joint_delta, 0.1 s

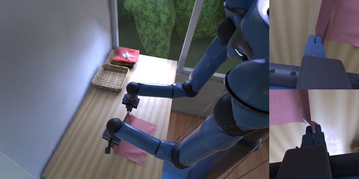R joints -22 7 93 -6 -95 -68, 473 -81 87, 10 -7 -99, 99 -1 10, 6. L joints -6 4 94 2 -89 -88, 495 162 78, 15 -5 -99, -98 8 -16, 2. Torso joints 767. Base. Camera 264 551 1036, 18 -64 -75, -95 -31 3

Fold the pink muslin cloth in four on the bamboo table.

R478441578488528528494 L507438577507528493498 B500500500
